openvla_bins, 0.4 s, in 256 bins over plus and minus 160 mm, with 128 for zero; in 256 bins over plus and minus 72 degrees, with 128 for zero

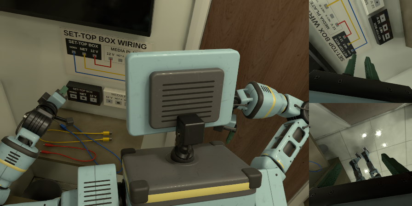R 232 133 1047, -11 74 67, 96 24 -10, 110. L -357 -44 1015, 8 -53 85, -72 56 42, 24. Base. Camera 1010, 11 -74 -66

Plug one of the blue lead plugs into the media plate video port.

128 128 128 128 128 128 255 144 112 142 158 115 180 56 128 128 128
